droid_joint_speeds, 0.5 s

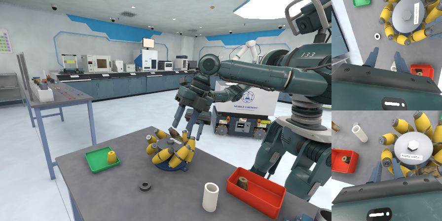R joints 53 -9 -43 50 -131 56 153, 610 143 116, 32 63 -71, 88 -48 -3, 29. L joints 80 28 -69 55 -116 80 -48, 681 257 216, 35 2 -94, -90 -29 -34, 45. Torso joints 489. Base. Camera 769 741 424, -6 -95 -31, -100 5 3

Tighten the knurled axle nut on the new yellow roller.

[0.11, 0.09, -0.29, -0.01, 0.24, -0.13, -1.57, 0.74, 0.00, 0.00, 0.00, 0.00, 0.00, 0.00, 0.00, 0.59, 0.000, 0.000, 0.000, 0.000]
